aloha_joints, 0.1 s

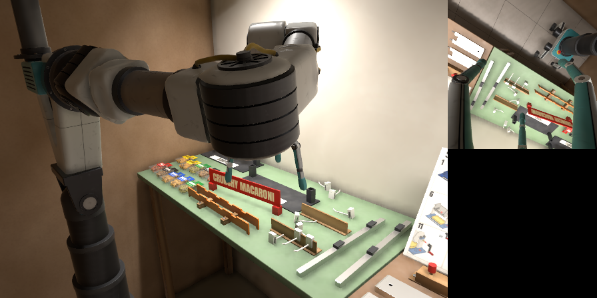R joints 43 87 -33 123 -87 99 125, 335 -361 270, 0 0 -100, 0 100 0, 175, tips 0 -96 200, 83 48 200, -83 48 200. Torso joints 423. Base. Camera -171 -850 572, 58 75 -32, 78 -63 -6
[0.752, 1.522, -0.572, 2.154, -1.511, 1.735, 2.188, 1.00, 0.000, -0.096, 0.200, 0.083, 0.048, 0.200, -0.083, 0.048, 0.200, 0.423, 0.000, 0.000, 0.000]

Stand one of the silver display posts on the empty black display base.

[0.753, 1.508, -0.572, 2.138, -1.520, 1.743, 2.172, 1.00, 0.000, -0.096, 0.200, 0.083, 0.048, 0.200, -0.083, 0.048, 0.200, 0.423, 0.000, 0.000, 0.000]
